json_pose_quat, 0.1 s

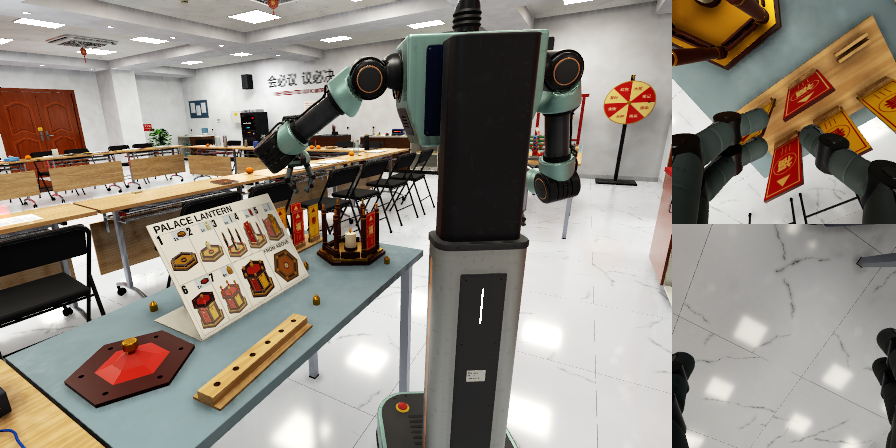R 453 -320 829, 0 0 -100, 0 100 0, 126, tips 0 -75 146, 12 74 147, -12 74 147. L 445 459 991, 2 -6 -100, -31 95 -6, 22, tips 0 20 145, 12 -19 147, -12 -19 147. Base. Camera -947 324 1249, 96 1 -28, 0 -100 -3
{"right": {"position": [0.453, -0.320, 0.829], "rotation": [0.001, 0.000, -1.000, 0.000], "gripper": 0.126, "thumb": [0.000, -0.075, 0.146], "index": [0.012, 0.074, 0.147], "middle": [-0.012, 0.074, 0.147]}, "left": {"position": [0.445, 0.459, 0.991], "rotation": [0.003, -0.157, 0.987, -0.031], "gripper": 0.022, "thumb": [0.000, 0.020, 0.145], "index": [0.012, -0.019, 0.147], "middle": [-0.012, -0.019, 0.147]}, "base": [0.000, 0.000, 0.000]}

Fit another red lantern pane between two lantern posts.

{"right": {"position": [0.453, -0.319, 0.829]}, "left": {"position": [0.447, 0.460, 0.989], "rotation": [0.003, -0.174, 0.984, -0.031], "gripper": 0.026, "thumb": [0.000, 0.022, 0.145], "index": [0.012, -0.021, 0.147], "middle": [-0.012, -0.021, 0.147]}}
